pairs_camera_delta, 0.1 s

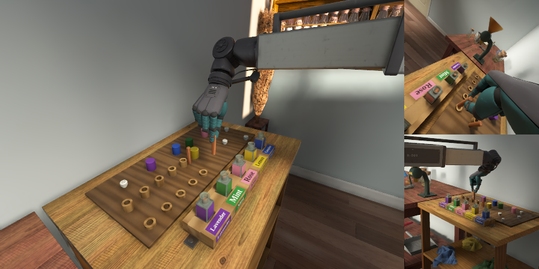R 33 3 510, 1 89 45, -48 40 -78, 0, tips 15 41 122, 16 63 122, 7 34 76, -8 28 65, -17 31 57. Camera 367, -2 -89 -46

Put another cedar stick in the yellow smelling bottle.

position x=+41 y=-19 z=+6 rotation rx=-0.2 ry=-8.1 rz=-4.8 thumb thumb_x=+1 thumb_y=+13 thumb_z=-6 index index_x=+2 index_y=-9 index_z=-2 middle middle_x=+0 middle_y=-1 middle_z=-4 ring ring_x=+0 ring_y=+0 ring_z=-1 little little_x=+1 little_y=+0 little_z=+1
